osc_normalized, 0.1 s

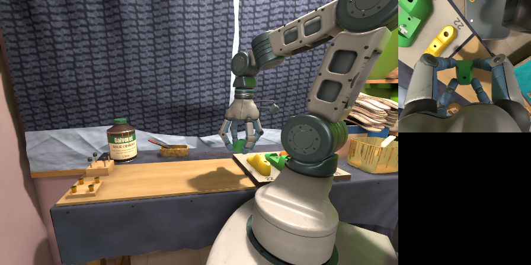R 246 -239 123, 1 0 -100, 73 69 1, 52, tips 0 -37 156, 36 0 157, 0 34 156, -35 0 156. Base. Camera 55 339 324, 51 -82 -25, -85 -53 1

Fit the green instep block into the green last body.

[-0.051, -0.071, 0.000, 0.005, -0.009, -0.106, 0.53, 0.000, 0.000, 0.000, 0.000, 0.000, 0.000, 0.000, 0.000, 0.000, 0.000, 0.000, 0.000, 0.000, 0.000, 0.000]
